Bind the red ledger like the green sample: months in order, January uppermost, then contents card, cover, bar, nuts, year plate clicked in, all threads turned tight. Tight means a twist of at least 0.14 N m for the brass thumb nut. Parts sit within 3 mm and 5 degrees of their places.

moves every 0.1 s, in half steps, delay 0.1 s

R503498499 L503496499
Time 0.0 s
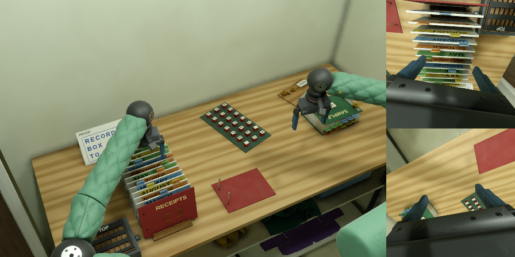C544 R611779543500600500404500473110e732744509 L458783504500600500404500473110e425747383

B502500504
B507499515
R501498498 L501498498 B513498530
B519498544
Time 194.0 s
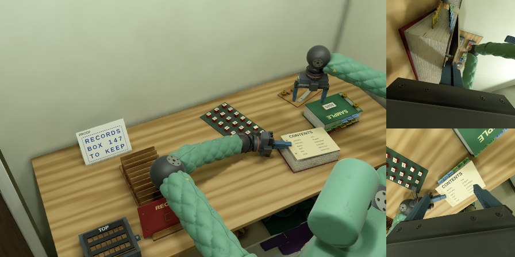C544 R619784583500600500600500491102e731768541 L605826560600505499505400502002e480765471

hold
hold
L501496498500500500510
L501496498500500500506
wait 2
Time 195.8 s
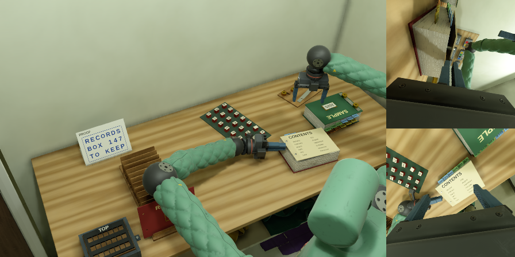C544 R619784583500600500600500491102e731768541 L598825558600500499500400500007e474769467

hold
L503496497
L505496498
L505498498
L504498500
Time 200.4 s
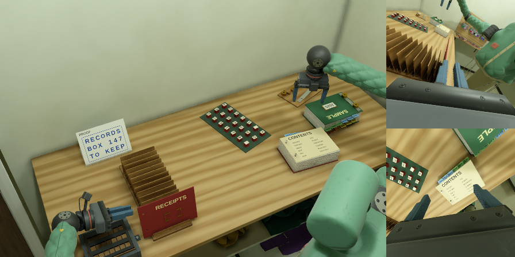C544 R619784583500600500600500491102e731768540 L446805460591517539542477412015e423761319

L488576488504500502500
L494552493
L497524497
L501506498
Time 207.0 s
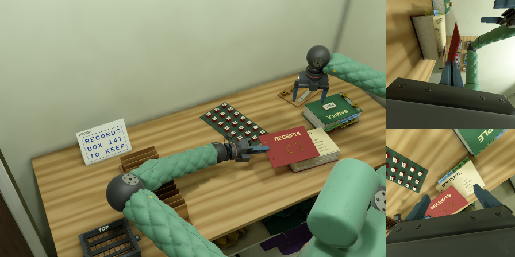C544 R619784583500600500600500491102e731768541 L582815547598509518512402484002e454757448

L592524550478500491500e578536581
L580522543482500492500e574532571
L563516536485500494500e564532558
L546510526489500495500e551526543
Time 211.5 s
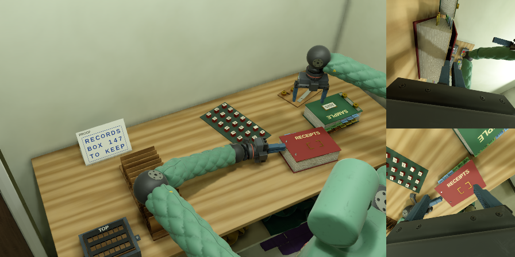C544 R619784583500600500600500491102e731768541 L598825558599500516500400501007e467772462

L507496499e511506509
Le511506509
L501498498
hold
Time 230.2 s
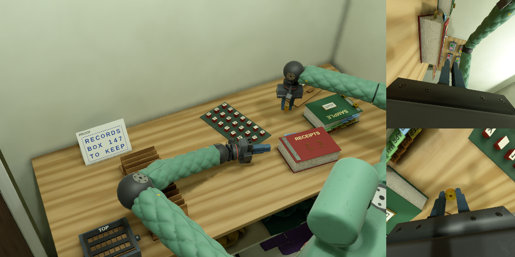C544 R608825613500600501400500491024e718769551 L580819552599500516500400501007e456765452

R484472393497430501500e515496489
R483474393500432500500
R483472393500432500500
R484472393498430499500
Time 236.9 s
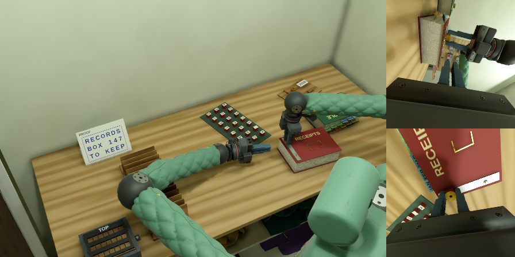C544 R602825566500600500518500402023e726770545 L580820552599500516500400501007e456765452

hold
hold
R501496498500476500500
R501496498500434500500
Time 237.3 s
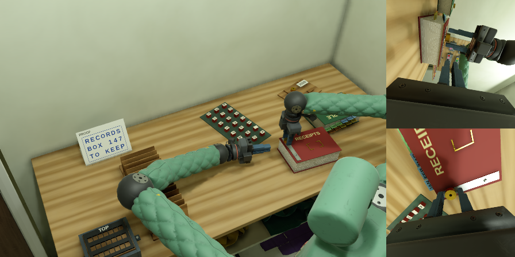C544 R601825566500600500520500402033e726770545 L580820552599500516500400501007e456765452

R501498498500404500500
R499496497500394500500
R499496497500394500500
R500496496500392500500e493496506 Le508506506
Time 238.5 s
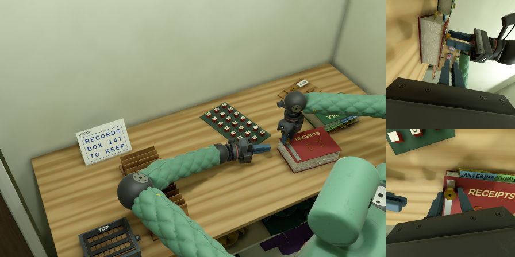C544 R601825566500600500563500578033e726771545 L580820552599500516500400501007e456765452

R501496498500392500500
R501498498500392500500
R499496497500392500500
R499496497500392500500
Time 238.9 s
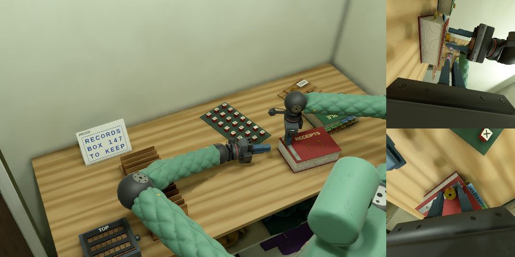C544 R601825566500600500490500600033e726771545 L580820552599500516500400501007e456765452

R499496497500392500500
R501496498500392500500
R502496496500394500500
R500498496500394500500
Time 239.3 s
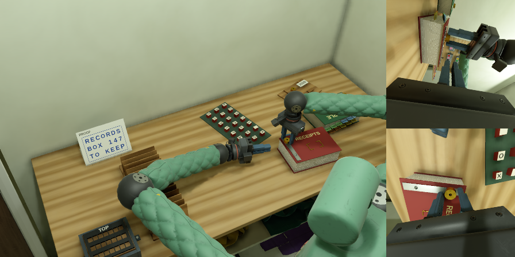C544 R601825566500600500423500563033e726771545 L580820552599500516500400501007e456765452

R499496497500390500500
R499496497500392500500
R501496498500394500500
R501496498500394500500
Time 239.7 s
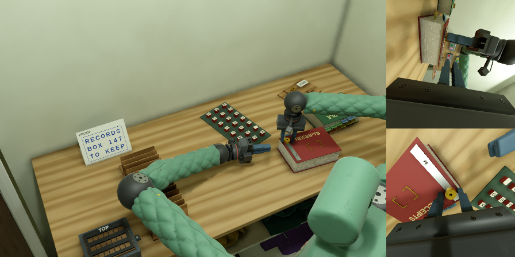C544 R601825566500600500401500490033e725772545 L580820552599500516500400501007e456765452

R501496498500392500500
R500496496500394500500
R500498496500416500500
R499498497500460500500
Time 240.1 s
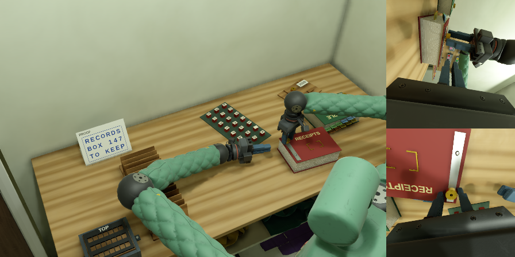C544 R601825566500600500436500423033e726772545 L580820552599500516500400501007e456765452

R499496497500488500500
hold
hold
R501496498502502501467
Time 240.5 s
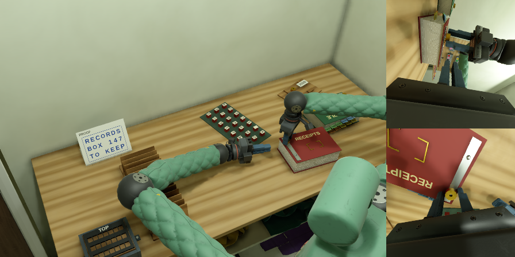C544 R601825566500600500444500417033e725772545 L580820552599500516500400501007e456765452

hold
R501496498500500500500
hold
hold
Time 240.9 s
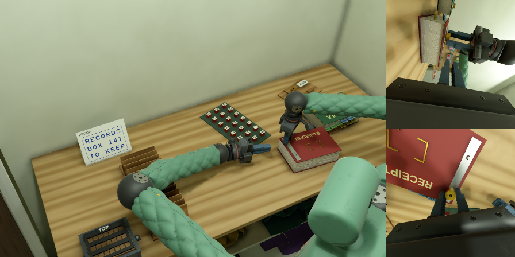C544 R601825566500600500444500417023e726772545 L580819552599500516500400501007e456765452

hold
R499496497500508500500
R499496497500544500500
R499496497500582500500
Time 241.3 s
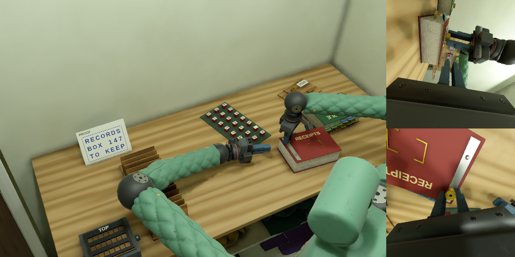C544 R601825566500600500434500425023e726772545 L580820552599500516500400501007e456765452

R501496498500604500500
R501496498500608500500
R501496498500610500500
R501496498500610500500
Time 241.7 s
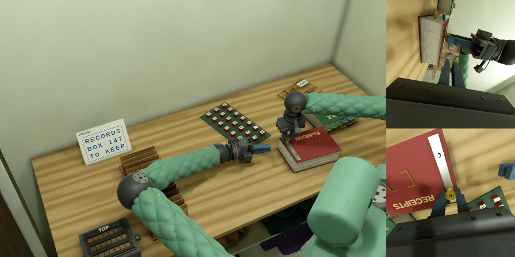C544 R601825566500600500400500491023e725773545 L580820552599500516500400501007e456765452

R501496498500610500500
R501496498500608500500
R501496498500608500500
R501496498500608500500
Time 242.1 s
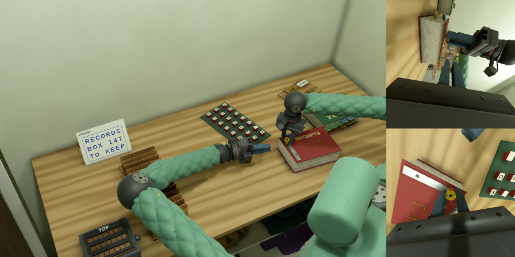C544 R601825566500600500423500564023e725773546 L580820552599500516500400501007e456765452

R503496497500610500500
R503496497500608500500
R503496497500610500500
R502496496500608500500
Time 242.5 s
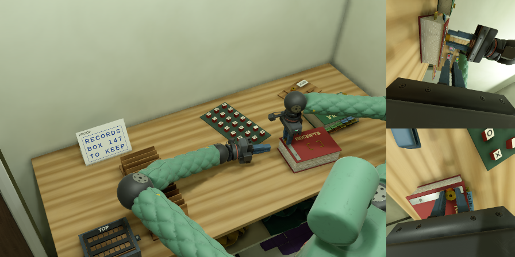C544 R601825566500600500490500600023e725773545 L580820552599500516500400501007e456765452

R502496496500610500500
R502496496500606500500
R502496496500608500500
R502496496500610500500
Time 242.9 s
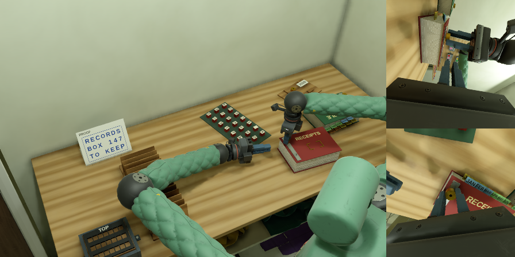C544 R601825567500600500564500576023e726774545 L580820552599500516500400501007e456765452

R502496494500608500500
R502496494500606500500
R502496496500608500500
R502496496500608500500
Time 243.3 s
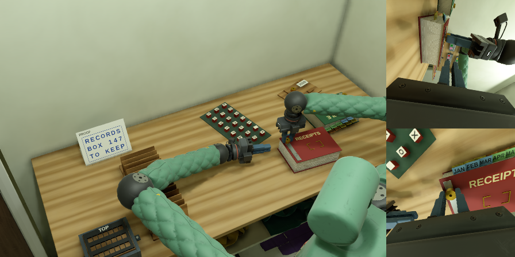C544 R601825566500600500600500508023e726774545 L580820552599500516500400501007e456765452

R500496496500608500500
R500496496500610500500
R500496496500606500500
R500496496500606500500
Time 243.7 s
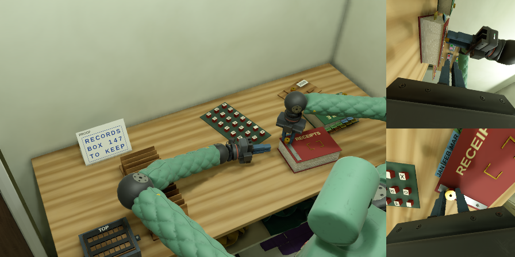C544 R601825566500600500576500435023e726774545 L581820552599500516500400501007e456765452

R500496496500606500500
R499496497500602500500
R499496497500564500500
R499496497499524502500
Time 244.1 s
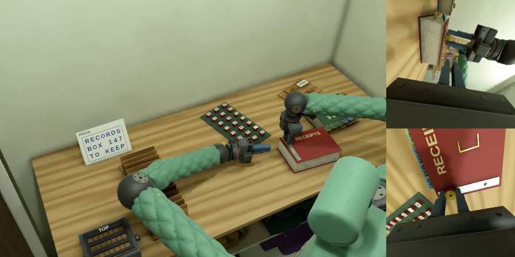C544 R601825566500600500521500402023e725775545 L580819552599500516500400501007e456765452

hold
R499496497500500500500
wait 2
R499496497500500500510
hold
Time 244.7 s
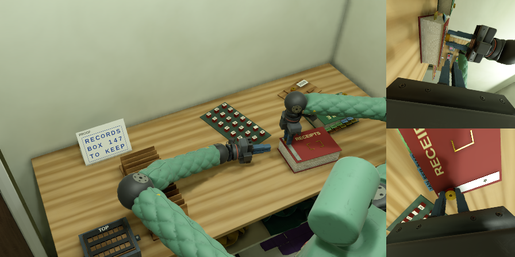C544 R601825566500600500518500402023e726774545 L580820552599500516500400501007e456765452

hold
R499496497
R499496497500492500500
R499496497500456500500
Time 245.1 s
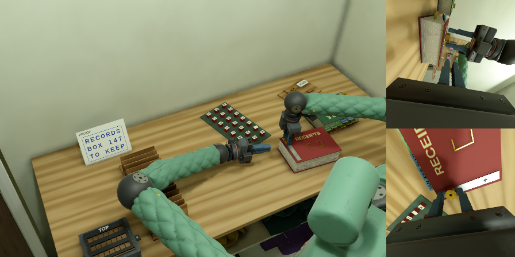C544 R601825566500600500520500402033e725775546 L580820552599500516500400501007e456765452

R502496496500416500500
R502496496500398500500
R501496498500392500500
R499496497502392501500
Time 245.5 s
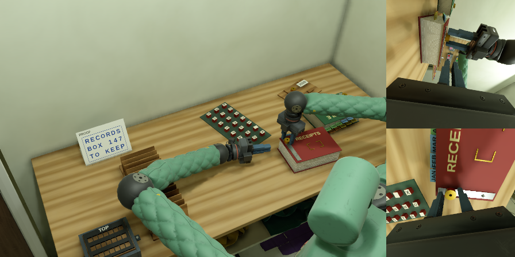C544 R601825566500600500578500437033e725775545 L580819552599500516500400501007e456765452

R499496497502394501500
R499496497500394500500
R501498498500390500500
R501498498500392500500
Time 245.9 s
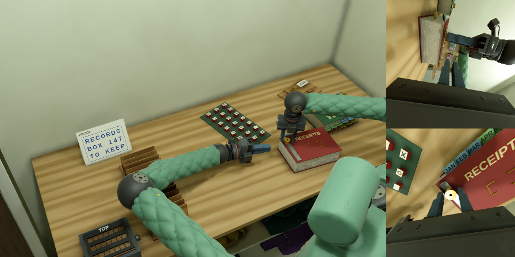C544 R601825566500600500600500510033e725775545 L580820552599500516500400501007e456765452

R500496496500392500500
R500496496500390500500
R499496497500392500500
R501496498500392500500e495498507
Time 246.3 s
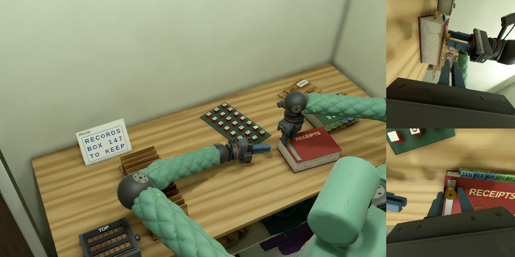C544 R601825566500600500563500577033e725775545 L580820552599500516500400501007e456765452

R501496498502392501500
R499496497502392501500
R500498496500392500500
R499496497500392500500
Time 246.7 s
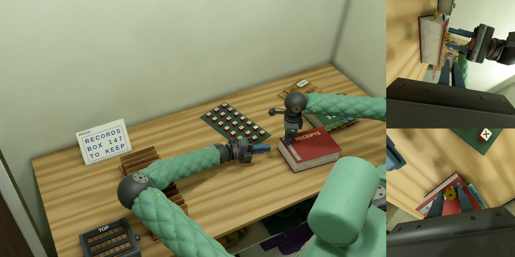C544 R601825566500600500489500599033e725775545 L580819552599500516500400501007e456765452

R501496498500394500500
R501496498500392500500
R501496498500392500500
R499496497500392500500
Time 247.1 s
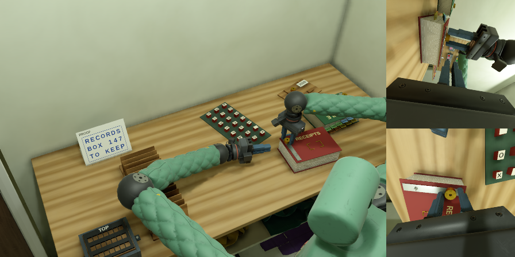C544 R601825566500600500423500564033e726775545 L580820552599500516500400501007e456765452

R500496496500390500500
R500496496500394500500
R501496498500394500500
R501498498500392500500e492498508
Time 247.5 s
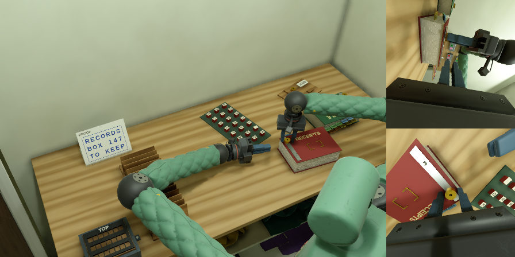C544 R601825566500600500401500490033e726775545 L580820552599500516500400501007e456765452

R499498497500394500500
R499494497502392501500
R499496497502400501500
R501498498500436500500
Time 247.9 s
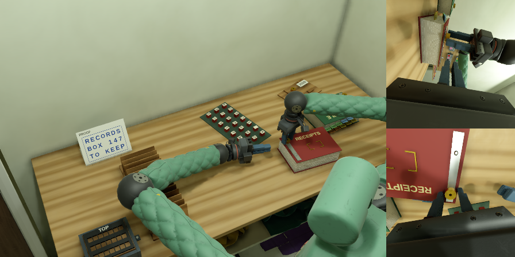C544 R601825566500600500435500424033e726775545 L580820552599500516500400501007e456765452

hold
hold
hold
R500496496500500500467
hold
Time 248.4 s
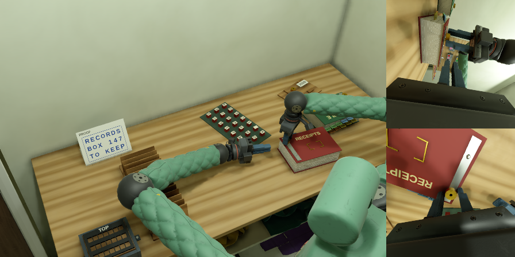C544 R601825566500600500444500417033e726775545 L580820552599500516500400501007e456765452

hold
hold
R499496497500524500500
R499496497500566500500
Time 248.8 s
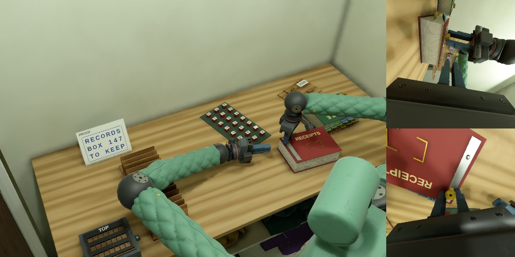C544 R601825566500600500443500418023e725775545 L580820552599500516500400501007e456765452

R501496498500596500500
R501496498500606500500
R501496498501606498500
R499496497501608498500
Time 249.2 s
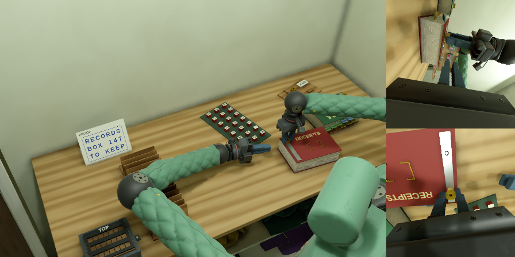C544 R601825566500600500404500472023e726775545 L580820552599500516500400501007e456765452

R499496497500608500500
R499496497500608500500
R501496498500608500500
R501496498500608500500
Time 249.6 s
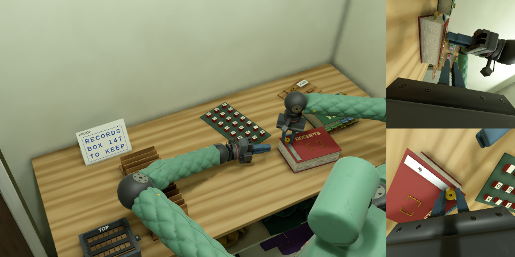C544 R601825566500600500413500549023e726775545 L580820552599500516500400501007e456765452

R501496498500608500500e492496508
R499496497500608500500
R499496497500608500500
R499496497500608500500
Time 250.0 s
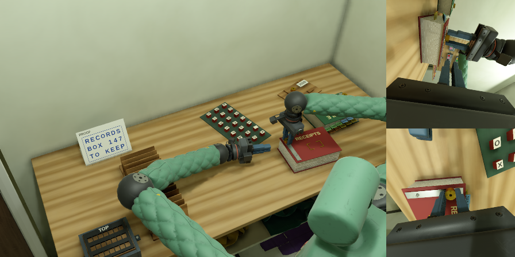C544 R601825566500600500472500596023e726774545 L580819552599500516500400501007e456765452

R501496498500610500500
R501496498500608500500
R501496498500608500500
R499496497500606500500
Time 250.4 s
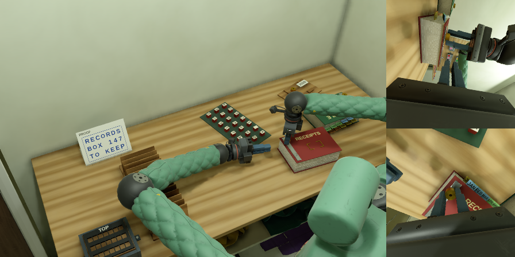C544 R601825566500600500549500587023e726775545 L580820552599500516500400501007e456765452

R499496497500606500500
R499496497500608500500
R499496497500606500500
R501496498500606500500
